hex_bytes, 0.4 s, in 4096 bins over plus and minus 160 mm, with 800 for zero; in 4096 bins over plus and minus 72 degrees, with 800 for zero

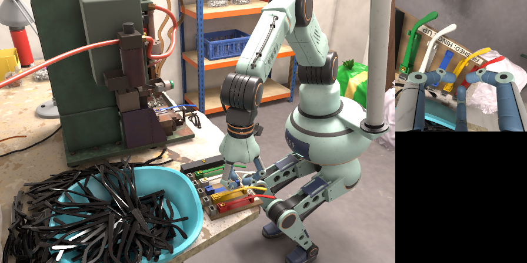R 86 544 691, -1 100 1, 38 1 -92, 21, tips 0 -19 133, 16 9 132, -15 10 132. Base. Camera 593, -1 49 87, 100 3 0

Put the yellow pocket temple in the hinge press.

7EB7858037F58067E4D9D80081280A800800800800800800800800800
